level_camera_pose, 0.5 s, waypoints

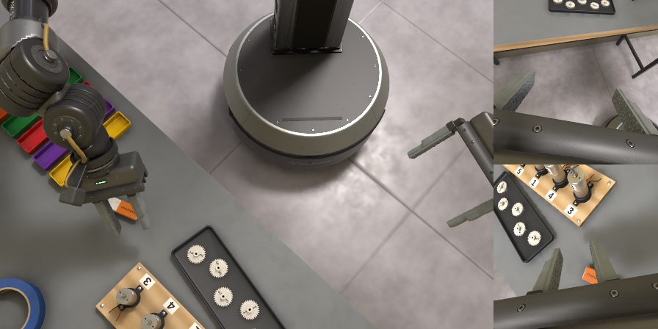R -197 808 167, 23 79 -57, -97 16 -16, 39. L 287 743 212, -68 66 -32, -38 5 92, 110. Camera 871, -1 95 31, 100 1 0
R451702292523579443403516484039 L572686303432566468462505592110

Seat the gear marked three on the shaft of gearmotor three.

R458707272508586450401500484035
